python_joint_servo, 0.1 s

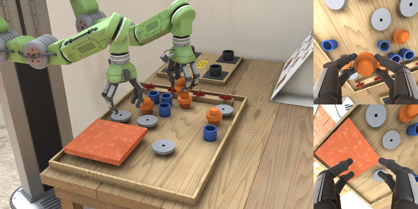R joints -25 26 52 38 114 154 62, 569 32 951, 0 0 -100, 22 98 0, 61, tips 19 -38 147, 18 38 147, -18 38 147, -18 -38 147. L joints 8 20 54 45 104 165 94, 593 270 951, 0 0 -100, -100 4 0, 39, tips 19 28 146, 18 -28 146, -18 -28 146, -18 28 146. Torso joints 674. Base. Camera 1483 -596 1515, -68 57 -46, 66 75 -5
right.servo_j([-0.443, 0.446, 0.904, 0.665, 1.993, 2.692, 1.090])
right.gripper.move(0.061)
right.move_thumb(0.019, -0.038, 0.147)
right.move_index(0.018, 0.038, 0.147)
right.move_middle(-0.018, 0.038, 0.147)
right.move_ring(-0.018, -0.038, 0.147)
left.servo_j([0.139, 0.349, 0.944, 0.779, 1.823, 2.885, 1.643])
left.gripper.move(0.039)
left.move_thumb(0.019, 0.028, 0.146)
left.move_index(0.018, -0.028, 0.146)
left.move_middle(-0.018, -0.028, 0.146)
left.move_ring(-0.018, 0.028, 0.146)
torso.move(0.674)
base.move(0.000, 0.000, 0.000)

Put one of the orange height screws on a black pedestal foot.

right.move_index(0.018, 0.039, 0.147)
left.servo_j([0.129, 0.341, 0.951, 0.780, 1.816, 2.894, 1.977])
left.gripper.move(0.025)
left.move_thumb(0.018, 0.006, 0.138)
left.move_index(0.018, 0.004, 0.133)
left.move_middle(-0.018, 0.004, 0.133)
left.move_ring(-0.018, -0.004, 0.134)
